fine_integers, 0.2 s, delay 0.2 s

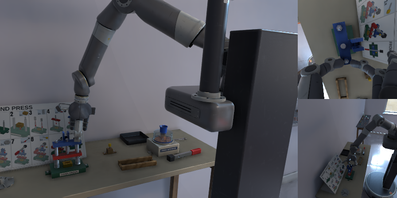R 500 410 147, 4 10 -99, 98 -20 2, 15, tips 0 -21 158, 30 117 163, 0 17 160, -30 117 163. Base. Camera -539 572 558, 88 -44 -20, -43 -90 5
49969,40980,14724,-23920,-19591,-1450,1505,0,-2089,15752,3034,11691,16304,0,1746,15952,-3034,11715,16307,0,0,0

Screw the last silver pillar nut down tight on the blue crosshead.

49961,40973,14625,-22967,-20743,-1454,836,0,-1610,15749,3034,12424,15718,0,1406,15953,-3034,12432,15701,1,1,3
